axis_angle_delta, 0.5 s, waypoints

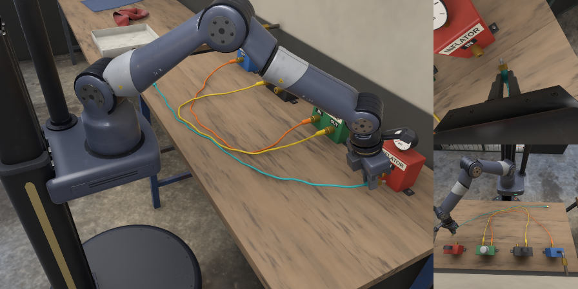R 588 -432 67, 34 -9 -94, -26 -97 0, 13. Base. Camera -49 -833 673, 36 70 -61, 89 -45 2

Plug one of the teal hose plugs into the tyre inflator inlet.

position: 0.4 1.2 -0.5; rotation: -0.08 -0.01 1.00 6.0; gripper: 0.0
base: 0.0 0.0 0.0
